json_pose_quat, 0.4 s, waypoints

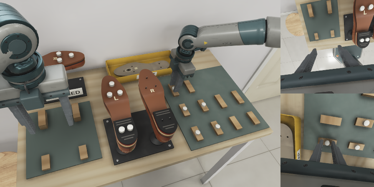R 653 -20 39, 0 0 -100, -98 -18 0, 30. L 362 414 276, 0 0 -100, 17 -99 0, 77. Base. Camera 77 268 736, 61 -14 -78, -14 -99 7
{"right": {"position": [0.653, -0.020, 0.039], "rotation": [0.000, -0.768, 0.640, 0.002], "gripper": 0.030}, "left": {"position": [0.362, 0.414, 0.276], "rotation": [0.001, 0.996, 0.085, -0.001], "gripper": 0.077}, "base": [0.000, 0.000, 0.000]}

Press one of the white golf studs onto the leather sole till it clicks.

{"right": {"position": [0.652, -0.020, 0.031], "rotation": [0.001, -0.769, 0.639, 0.002], "gripper": 0.031}, "left": {"rotation": [0.001, 0.996, 0.088, 0.000]}}
